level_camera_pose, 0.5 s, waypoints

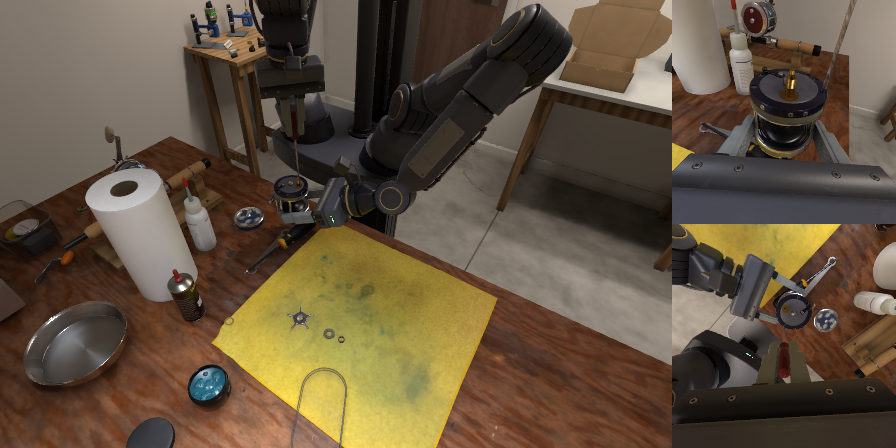R -79 350 632, 0 100 0, -96 0 -28, 11. L -89 522 606, -91 34 25, 27 1 96, 69. Base. Camera 594, 0 69 73, 100 0 0
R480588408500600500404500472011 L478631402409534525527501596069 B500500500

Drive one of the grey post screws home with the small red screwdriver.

R481586408500600500445500416000 L478630402409534525527500596059
